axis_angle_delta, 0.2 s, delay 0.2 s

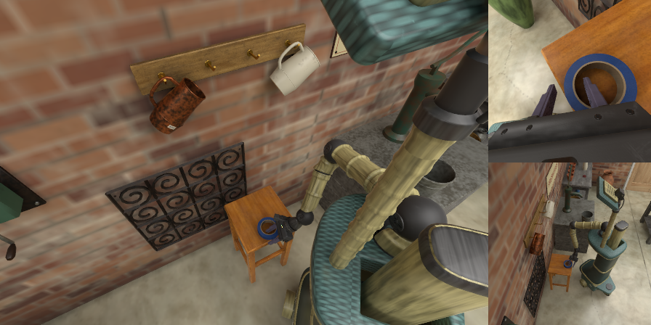R 140 378 620, -28 61 -74, 91 42 0, 52. Camera -334 294 1706, 62 25 -75, 32 -94 -5

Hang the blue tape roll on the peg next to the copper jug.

position: 0.0 0.0 -0.1; gripper: 0.0
